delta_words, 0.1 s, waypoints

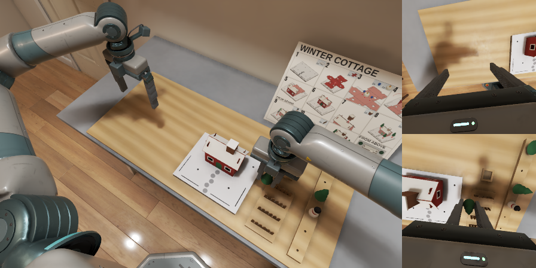R 184 674 271, 1 100 0, 83 -1 -56, 35. L -222 581 532, 0 100 0, 83 0 -55, 128. Base. Camera 759, -2 84 54, 100 2 0

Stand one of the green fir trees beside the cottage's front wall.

R left 95 down 13 near 6 tipleft 1 close 2 L near 1 tipaway 0 B500500500
